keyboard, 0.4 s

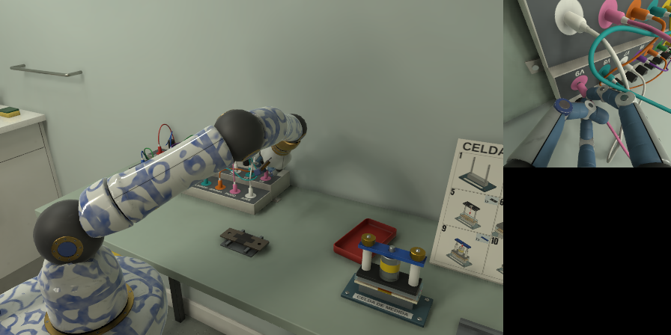R 23 536 1158, -27 74 61, -30 -67 68, 11, tips 0 22 116, 8 3 143, -9 3 143. Base. Camera 626, -2 41 91, 100 5 0

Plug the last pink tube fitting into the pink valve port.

> f2 x11 thumb 0 0 1 index 0 1 -1
